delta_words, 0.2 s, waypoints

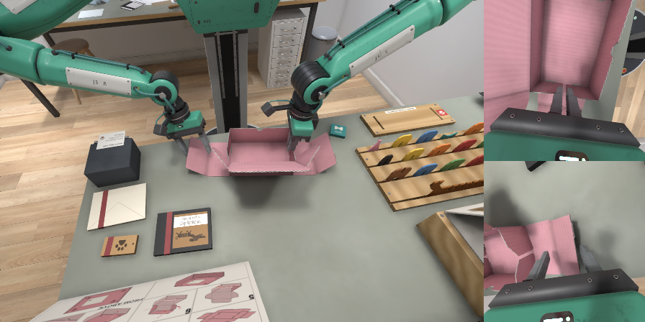R -147 547 445, 26 94 -22, -96 27 1, 62. L 137 514 438, -5 100 0, 2 0 100, 9. Base. Camera 579, -1 80 59, 100 2 0

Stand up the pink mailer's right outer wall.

R right 9 up 6 tipnear 2 cw 1 tipleft 1 close 40 L right 1 down 13 away 2 tipaway 0 open 5 B500500500
